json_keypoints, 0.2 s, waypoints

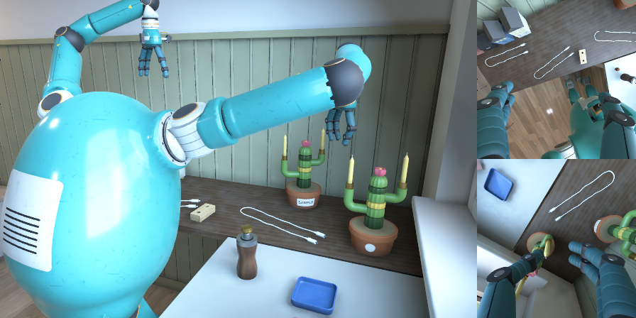R 454 -470 1078, 3 3 -100, 71 70 4, 38, tips 0 -28 146, 12 27 146, -12 27 147. L 400 186 1256, 0 0 -100, -28 -96 0, 126, tips 0 75 145, 12 -74 147, -12 -74 147. Base. Camera -544 -682 1319, 83 47 -30, 48 -87 -1
{"right": {"points": [450.8, -473.8, 1198.2, 434.0, -490.7, 1077.1, 474.8, -450.2, 1079.4], "thumb": [0.0, -28.0, 145.6], "index": [11.5, 26.6, 146.4], "middle": [-11.5, 26.6, 146.6]}, "left": {"points": [399.8, 186.1, 1375.9, 379.7, 116.3, 1255.6, 420.8, 256.5, 1256.1], "thumb": [0.0, 75.1, 145.4], "index": [11.5, -74.1, 146.5], "middle": [-11.5, -74.1, 146.5]}, "base": [0.0, 0.0, 0.000]}

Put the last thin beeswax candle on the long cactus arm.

{"right": {"points": [445.8, -414.6, 1204.9, 425.4, -435.0, 1083.3, 475.0, -385.8, 1086.9], "thumb": [0.0, -35.4, 145.6], "index": [11.5, 34.1, 146.5], "middle": [-11.5, 34.1, 146.6]}, "left": {"points": [399.5, 185.9, 1377.0, 379.9, 116.0, 1256.7, 420.8, 256.3, 1257.3]}, "base": [-0.1, -0.5, 0.000]}
